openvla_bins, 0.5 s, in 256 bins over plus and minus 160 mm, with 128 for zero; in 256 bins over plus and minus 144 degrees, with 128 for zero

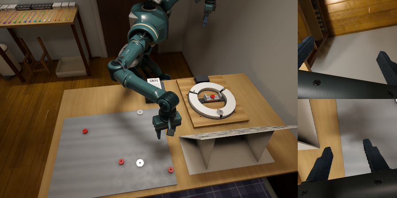R 76 160 758, 2 72 69, -96 20 -19, 54. L 388 -541 1166, -1 65 76, 27 -73 63, 110. Base. Camera 792, 1 -65 -76

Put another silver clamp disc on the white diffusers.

52 189 96 127 132 132 125 128 128 128 128 128 128 255 128 128 128
